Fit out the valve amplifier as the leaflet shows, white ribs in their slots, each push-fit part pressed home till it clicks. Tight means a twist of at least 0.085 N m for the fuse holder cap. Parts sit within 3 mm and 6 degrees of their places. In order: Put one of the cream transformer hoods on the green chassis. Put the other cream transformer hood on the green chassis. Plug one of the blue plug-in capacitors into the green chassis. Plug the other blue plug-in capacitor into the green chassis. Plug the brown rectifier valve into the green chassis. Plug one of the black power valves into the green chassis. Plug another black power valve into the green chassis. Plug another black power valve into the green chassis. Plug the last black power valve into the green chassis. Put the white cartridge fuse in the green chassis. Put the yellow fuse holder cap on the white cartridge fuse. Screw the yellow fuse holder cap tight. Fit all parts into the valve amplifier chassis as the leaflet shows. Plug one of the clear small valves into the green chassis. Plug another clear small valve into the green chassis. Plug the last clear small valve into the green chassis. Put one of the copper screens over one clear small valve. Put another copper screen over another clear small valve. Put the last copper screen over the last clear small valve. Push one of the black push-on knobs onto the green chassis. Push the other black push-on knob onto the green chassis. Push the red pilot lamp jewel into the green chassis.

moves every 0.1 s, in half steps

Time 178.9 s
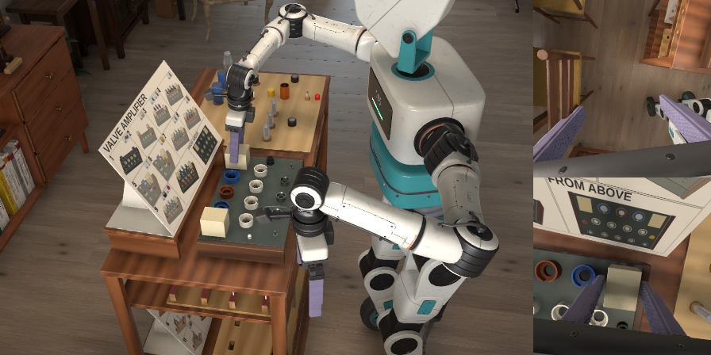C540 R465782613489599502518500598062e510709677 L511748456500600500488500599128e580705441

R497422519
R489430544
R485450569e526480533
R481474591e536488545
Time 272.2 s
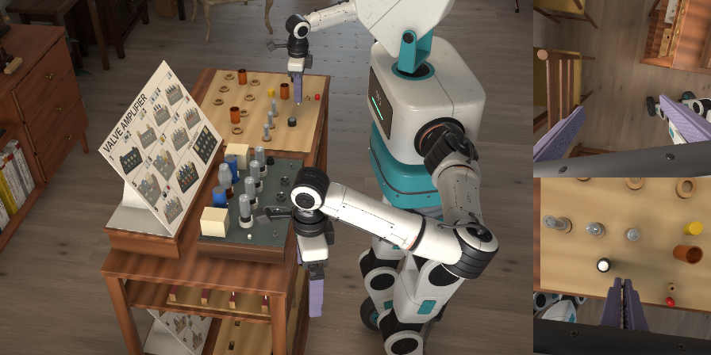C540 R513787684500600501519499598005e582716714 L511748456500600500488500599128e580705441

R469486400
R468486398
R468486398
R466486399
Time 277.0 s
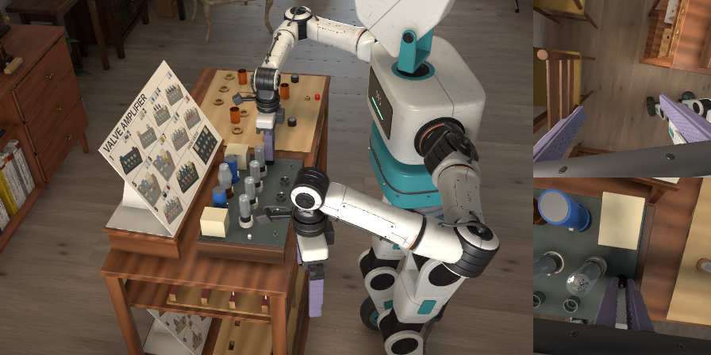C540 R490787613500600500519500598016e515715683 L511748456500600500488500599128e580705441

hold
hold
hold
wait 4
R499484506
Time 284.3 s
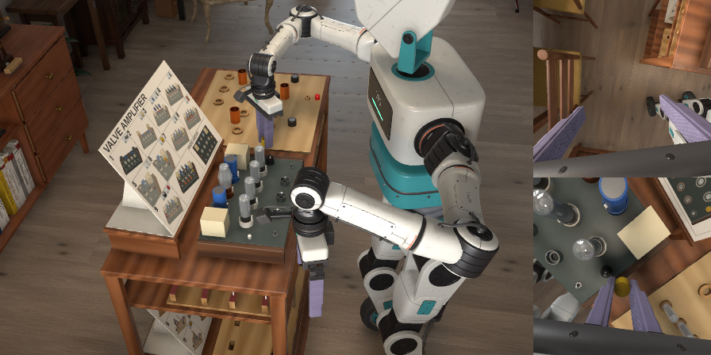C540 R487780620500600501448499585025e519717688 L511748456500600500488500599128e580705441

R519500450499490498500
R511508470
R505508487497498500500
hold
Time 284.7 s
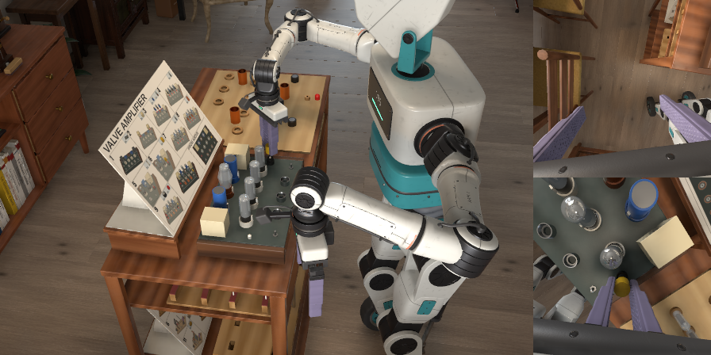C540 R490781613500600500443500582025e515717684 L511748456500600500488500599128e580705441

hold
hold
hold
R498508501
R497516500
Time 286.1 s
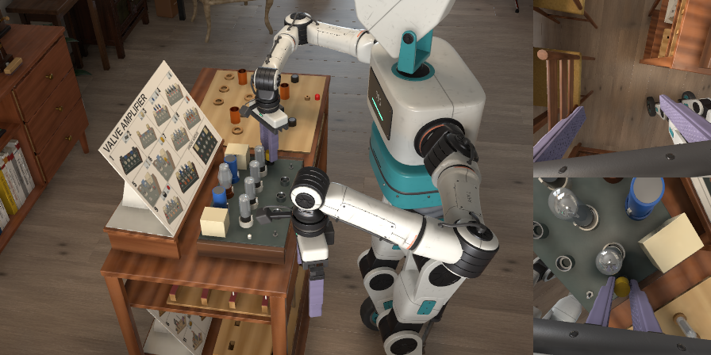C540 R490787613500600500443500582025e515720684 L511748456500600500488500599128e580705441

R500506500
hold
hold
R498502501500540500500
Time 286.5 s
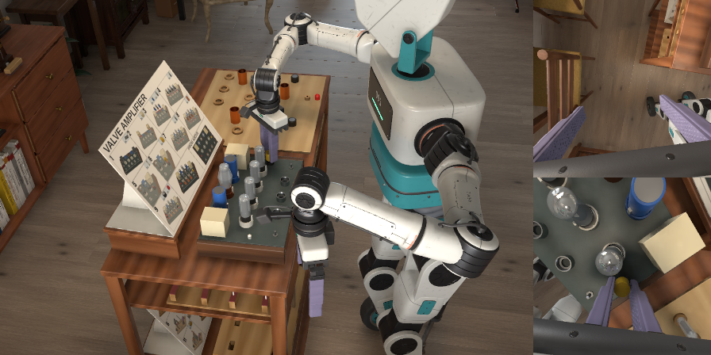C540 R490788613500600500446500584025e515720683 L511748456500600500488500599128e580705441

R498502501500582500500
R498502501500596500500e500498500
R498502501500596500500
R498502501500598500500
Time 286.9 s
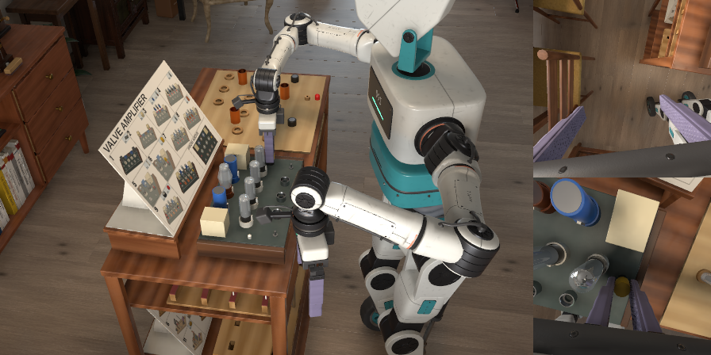C540 R490788613500600500515500599025e515720683 L511748456500600500488500599128e580704441

R498502501500598500500
R498502501498598501500
R498502501498598501500e502496503
R498502501500596500500
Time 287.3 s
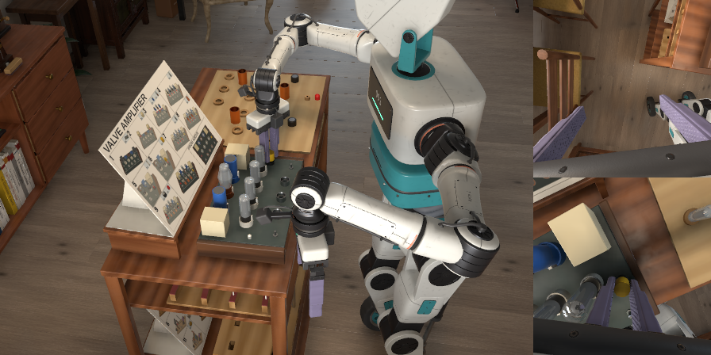C540 R490788613500600500571500570025e515721683 L511748456500600500488500599128e580705441

R498502501500596500500
R498502501498598501500
R498502501498592501500
R498502501500556500500
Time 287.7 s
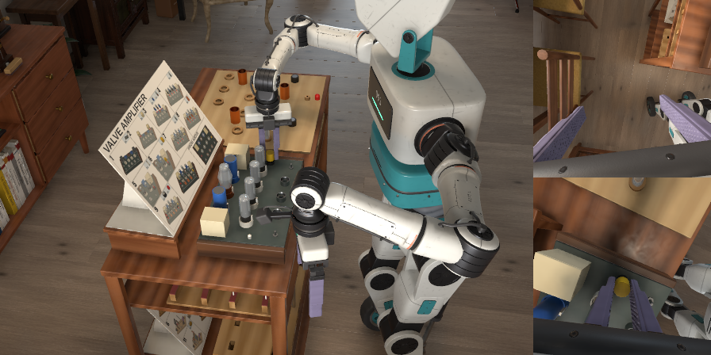C540 R490788613500600500600500507025e515722683 L511748456500600500488500599128e580705441

R498502501500520500500
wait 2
R498502501500500500510
R498502501500500500508
hold
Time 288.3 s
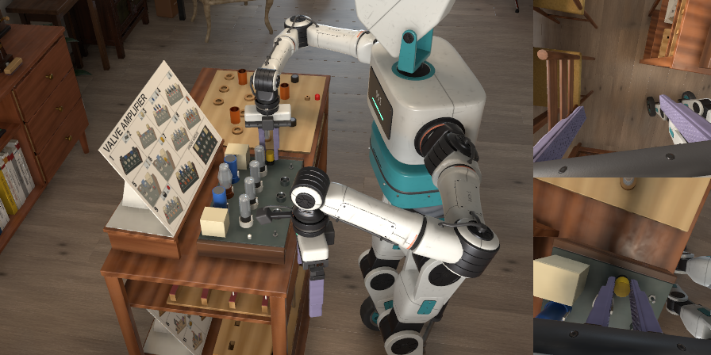C540 R490788613501600500600499498025e515722683 L511748456500600500488500599128e580705441

hold
R500500500500492500500
R502498499500454500500
R502498499500412500500e499494498
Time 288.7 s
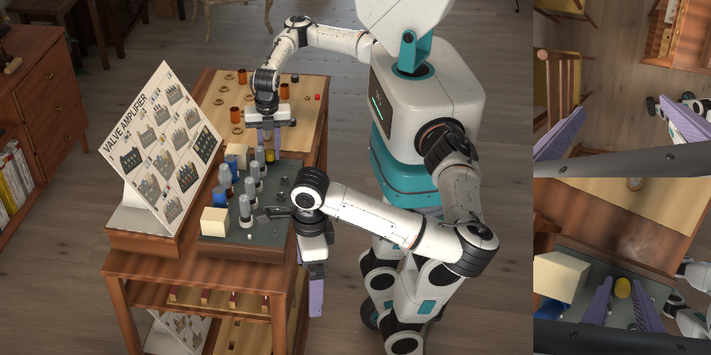C540 R490788613500600500599499512033e515722683 L511748456500600500488500599128e580705441

R500500500500392500500
R500500500498390501500
R500502500500390500500e501494504
R500500500500390500500
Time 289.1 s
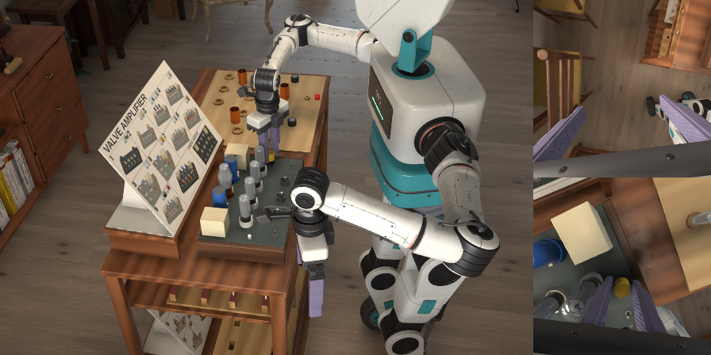C540 R490788613500600500559500580033e515721684 L511748456500600500488500599128e580705441

R499498498500390500500
R500498500500390500500
R501502502501390502500e501496502
R500502500500390500500
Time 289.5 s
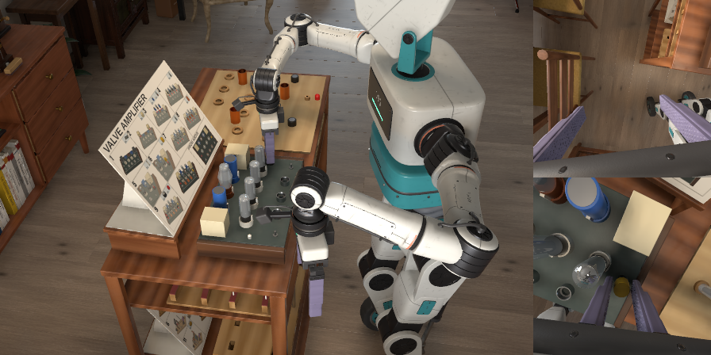C540 R490788613500600500491500600033e515721684 L511748456500600500488500599128e580705441

R500500500500390500500
R500500500500390500500e499494498
R500500500501390502500
R499500498501390502500
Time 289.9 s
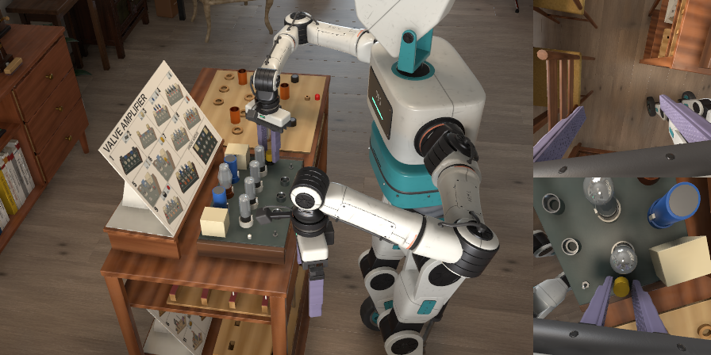C540 R490788613500600500415500553033e515720684 L511748456500600500488500599128e580705441

R500500500500390500500
R500500500500390500500
R500500500500390500500e499494498
R500500500500390500500
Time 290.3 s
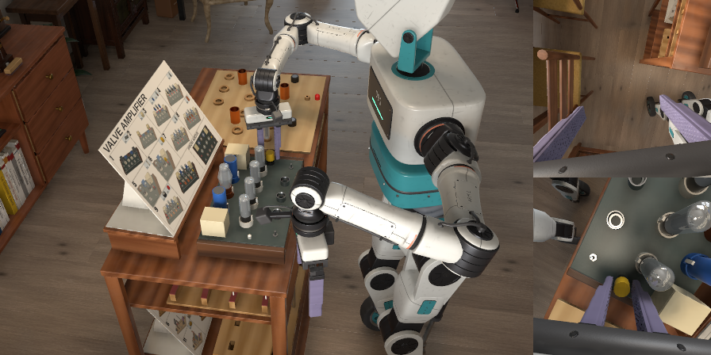C540 R490788613500600500401500484033e515720683 L511748456500600500488500599128e580705441

R500500500501390502500
R500500500501390502500
R500500500500390500500e499494498
R500500500500390500500
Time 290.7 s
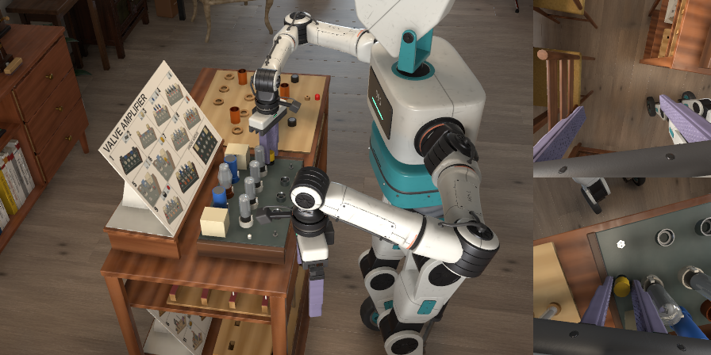C540 R490788613500600500454500411033e515719683 L511748456500600500488500599128e580705441

R500498500500390500500
R500500500500390500500
R500500500500390500500e499492498
R500500500500396500500
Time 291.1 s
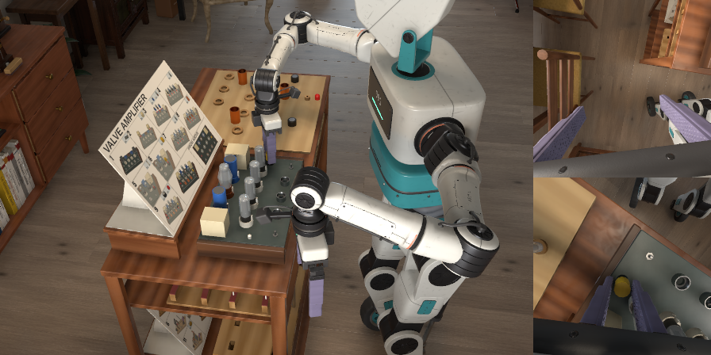C540 R490788613500600500534500406033e515718683 L511748456500600500488500599128e580705441

R500500500500422500500
R500500500500454500500
R500500500500480500500
R500500500500494500500
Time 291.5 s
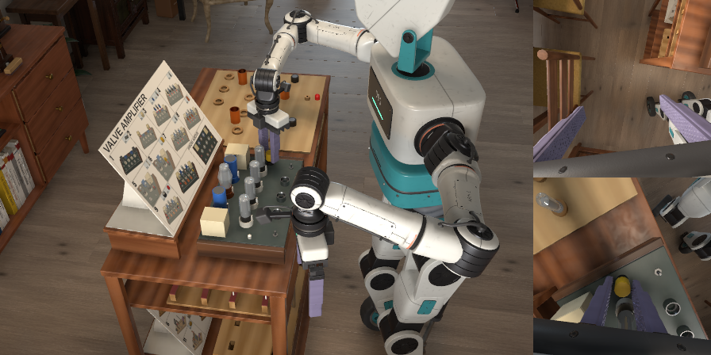C540 R490788613500600500568500426033e514718683 L511748456500600500488500599128e580705441

hold
hold
R500500500500500500467
hold
hold
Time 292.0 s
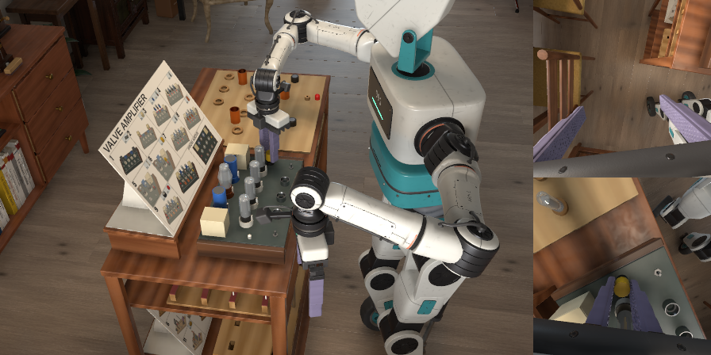C540 R490788613500600500569500427025e514718683 L511748456500600500488500599128e580705441

hold
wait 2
R498500501500524500500
R498500501500566500500
R498500501500594500500
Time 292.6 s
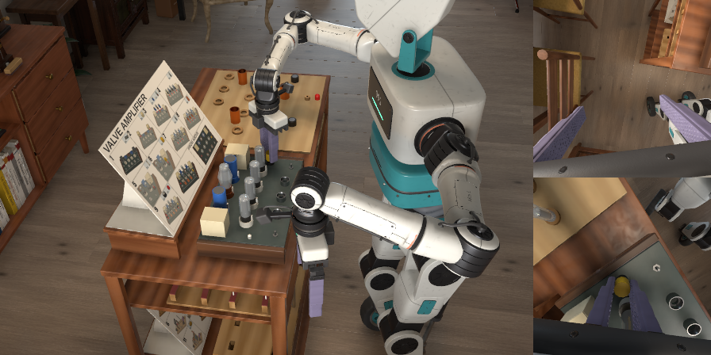C540 R490788613500600500551500414025e514719683 L511748456500600500488500599128e580705441

R500500500500602500500e500500500
R500500500500604500500
R500500500500606500500
R500500500500606500500e500502500
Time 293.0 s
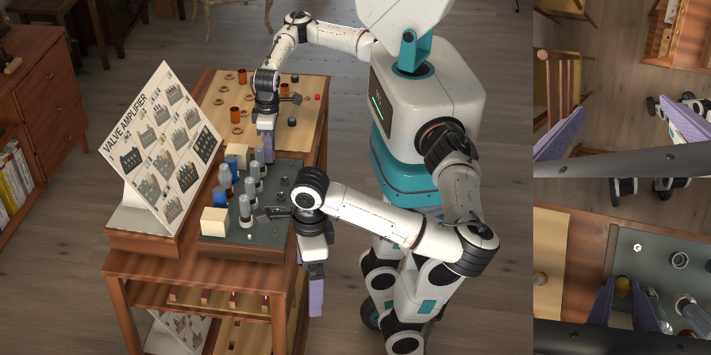C540 R490788613500600500475500403025e515719683 L511748456500600500488500599128e580704441

R500500500500604500500
R500500500500604500500
R500500500500604500500e500500500
R500500500500604500500
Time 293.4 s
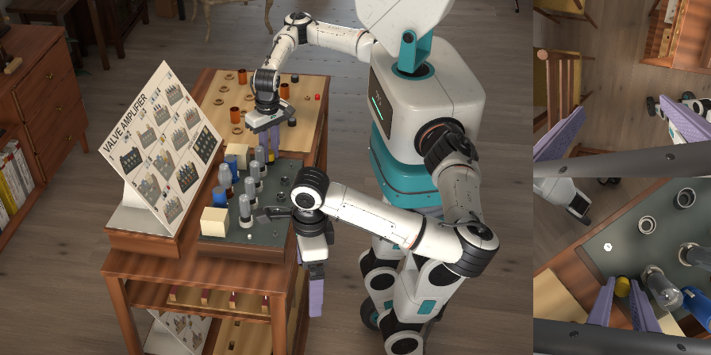C540 R490788613500600500420500440025e515720683 L511748456500600500488500599128e580705441

R500500500500604500500
R500500500500604500500e500500500
R500500500500604500500
R498498501500606500500
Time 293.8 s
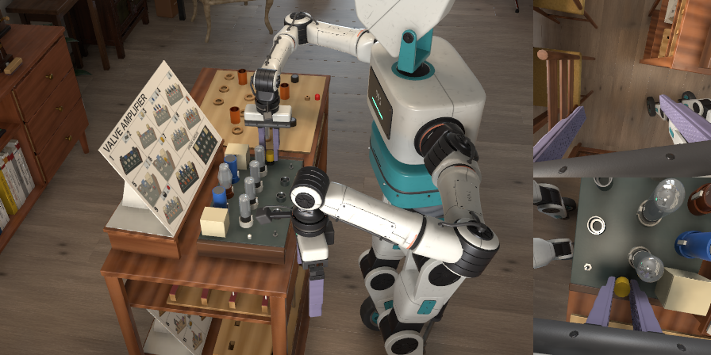C540 R490788613500600500403500524025e515720683 L511748456500600500488500599128e580705441

R498498501500606500500
R498498501500604500500e500498500
R498498501500604500500
R498498501500604500500
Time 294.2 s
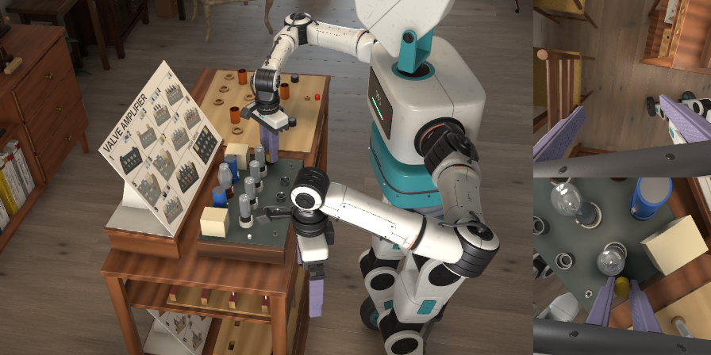C540 R490788613500600500448500585025e515720683 L511748456500600500488500599128e580705441

R498498501500604500500
R498498501500606500500e500500500
R498498501500606500500
R498498501500604500500
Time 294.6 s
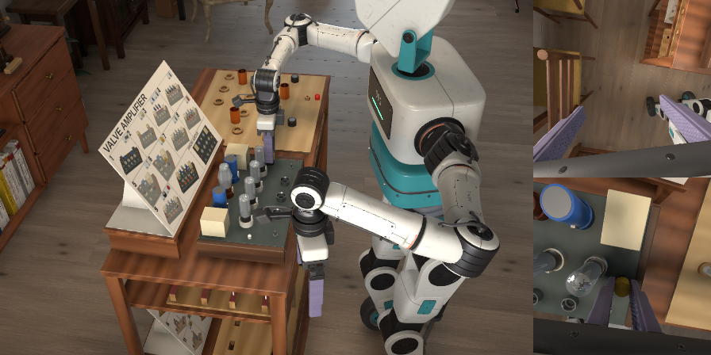C540 R490788613500600500524500597025e515721683 L511748456500600500488500599128e580705441

R498498501500604500500e500500500
R498498501500604500500
R498498501500606500500
R498498501500606500500e499496498
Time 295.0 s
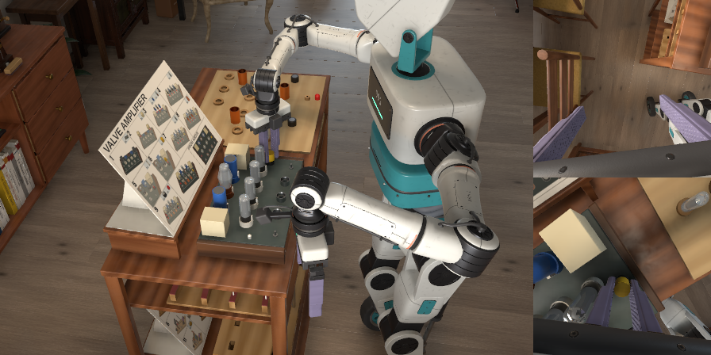C540 R490788613500600500585500552025e515722683 L511748456500600500488500599128e580705441

R498498501500604500500
R498498501500580500500
R498498501500540500500
hold
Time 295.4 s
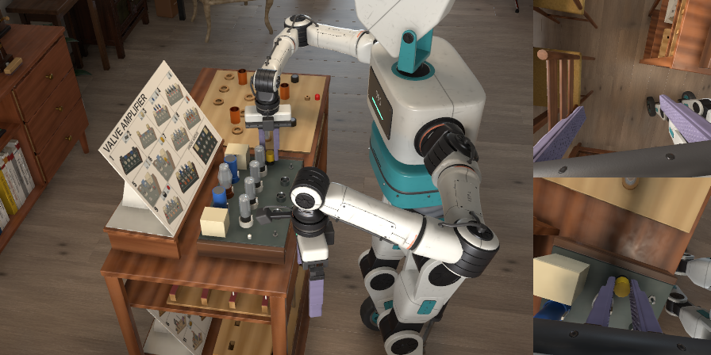C540 R490788613500600500600500499025e515722683 L511748456500600500488500599128e580705441

hold
R498498501500500500510
R498498501500500500508
hold
hold
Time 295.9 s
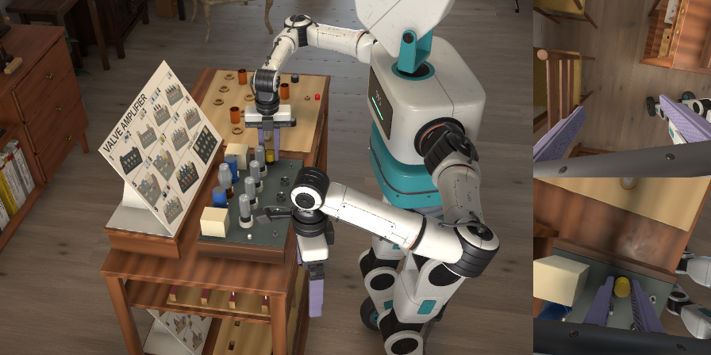C540 R490788613500600500600500498029e515722683 L511748456500600500488500599128e580705441

R501498502500490500500
R502500499500454500500
R502500499500416500500
R500500500500396500500
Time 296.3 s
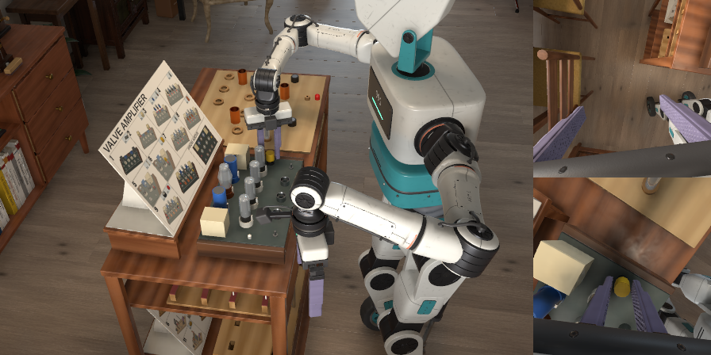C540 R490788613500600500595500530033e515722683 L511748456500600500488500599128e580705441

R500500500500392500500e500496500
R500500500500392500500
R500500500500392500500
R500502500500394500500e499496498
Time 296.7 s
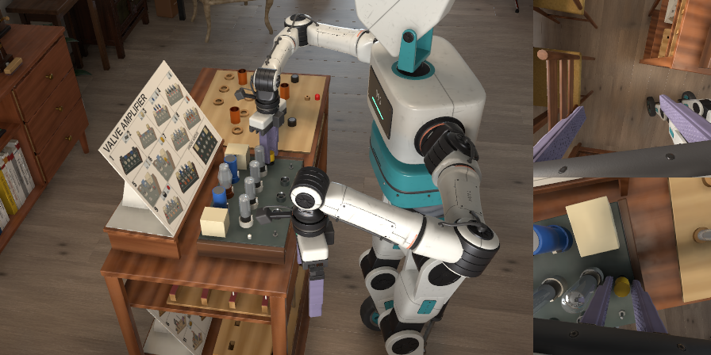C540 R490788613500600500544500590033e515721683 L511748456500600500488500599128e580704441

R500500500500394500500
R500500500500392500500
R500500500500392500500
R500500500501392502500e498494497
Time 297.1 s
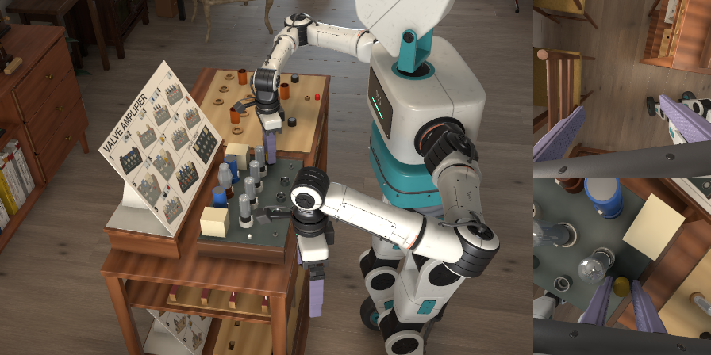C540 R490788613500600500466500594033e515721684 L511748456500600500488500599128e580705441

R500500500501392502500
R500500500500394500500
R500500500500394500500
R500500500500392500500e499492498
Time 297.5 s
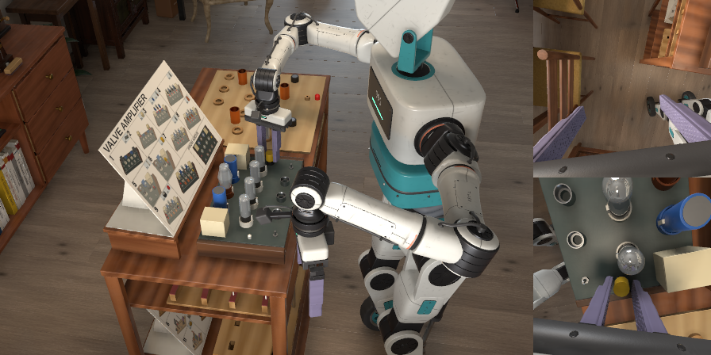C540 R490788613500600500409500541033e515720684 L511748456500600500488500599128e580705441

R500500500500392500500
R500500500500394500500
R501500502501394502500
R500500500501392502500
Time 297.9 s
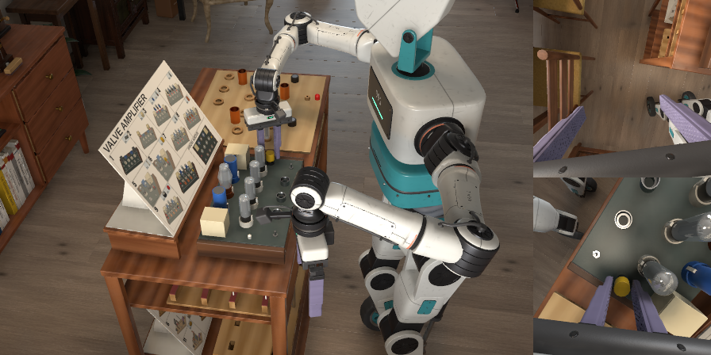C540 R490788613500600500407500463033e515720684 L511748456500600500488500599128e580705441

R500500500500392500500e499492498
R500500500500392500500
R500498500500392500500
R500500500500394500500
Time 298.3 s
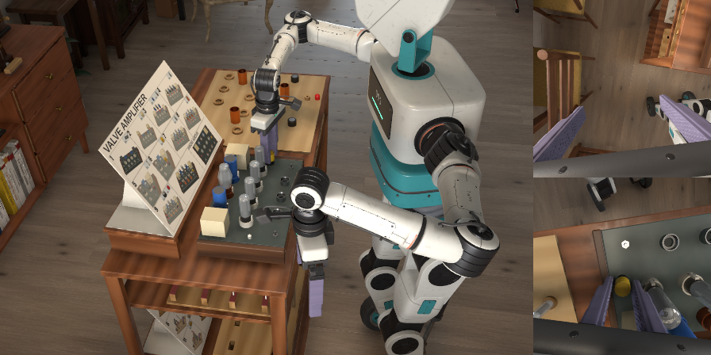C540 R490788613500600500463500407033e515719684 L511748456500600500488500599128e580704441

R500500500500394500500
R500500500500392500500e499496498
R500500500500392500500
R500500500500392500500
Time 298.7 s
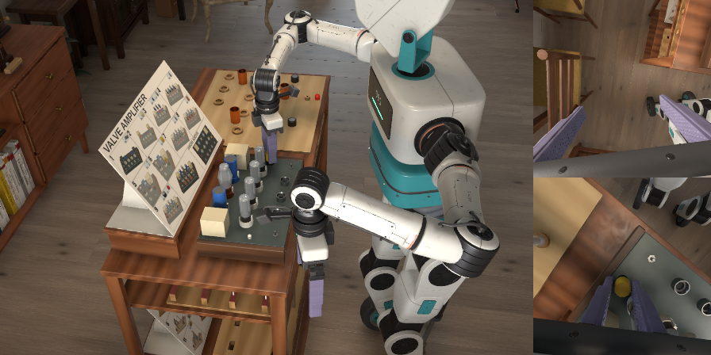C540 R490788613500600500541500409033e515719683 L511748456500600500488500599128e580705441

R500500500500398500500
R500502500500424500500e499494498
R500502500500454500500
R500502500500480500500
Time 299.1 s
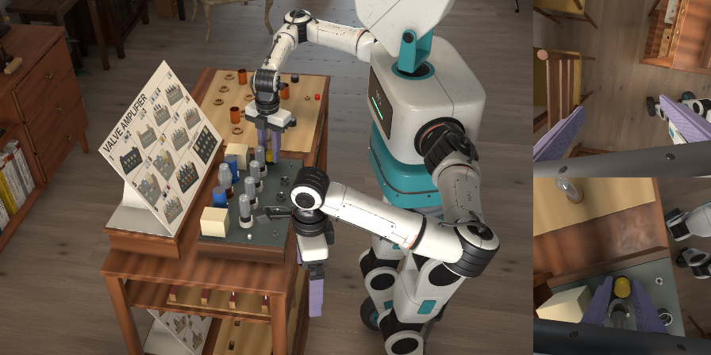C540 R490788613500600500584500446033e514718683 L511748456500600500488500599128e580705441

R500500500498494501500
hold
hold
R500500500500500500467
hold
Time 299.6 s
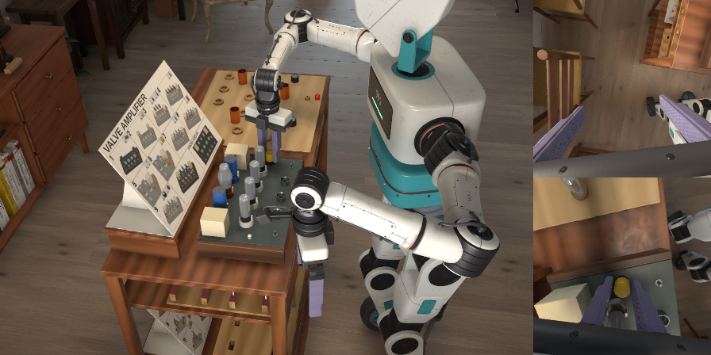C540 R490788613500600500586500448033e515718684 L511748456500600500488500599128e580705441

hold
hold
hold
hold
R500500500502508499500
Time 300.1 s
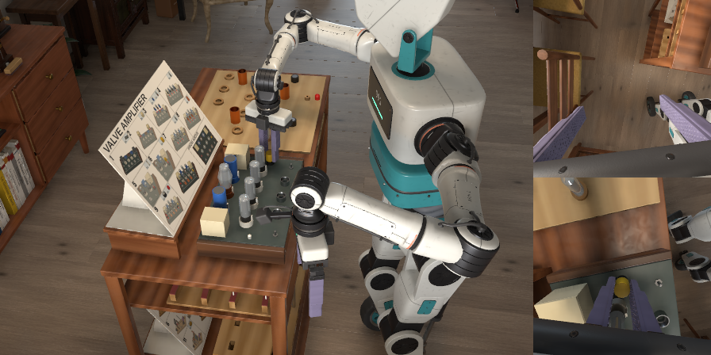C540 R490788613500600500586500448024e515718684 L511748456500600500488500599128e580705441

R498500501500546500500
R498500501500588500500
R498500501500606500500
R498500501500610500500e499498498
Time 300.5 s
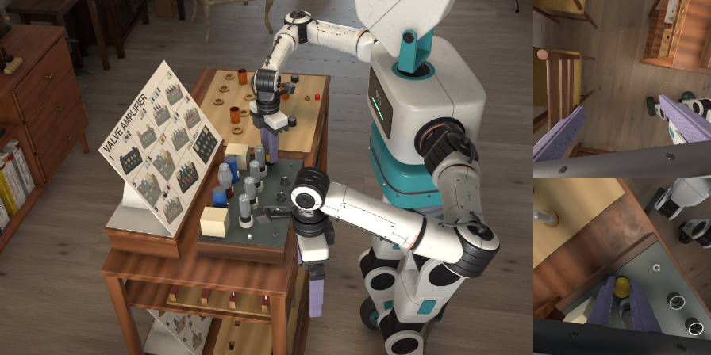C540 R490788613500600500556500417024e515719684 L511748456500600500488500599128e580705441

R498500501500610500500
R498500501500610500500
R498500501500610500500
R498500501500610500500e500500500
